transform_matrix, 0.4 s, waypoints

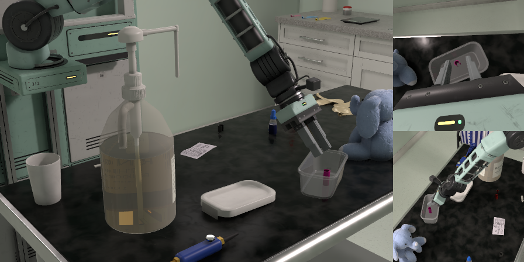R 782 299 997, 62 14 -78, 22 -97 0, 35. Camera 1455 -609 1458, -73 59 -35, 63 78 -1
matrix: 0.756 0.223 0.616 0.782 0.172 -0.975 0.142 0.299 0.632 -0.002 -0.775 0.997; gripper: 0.035

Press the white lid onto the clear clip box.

matrix: 0.801 -0.081 0.594 0.772 -0.065 -0.997 -0.049 0.267 0.596 0.000 -0.803 1.001; gripper: 0.101
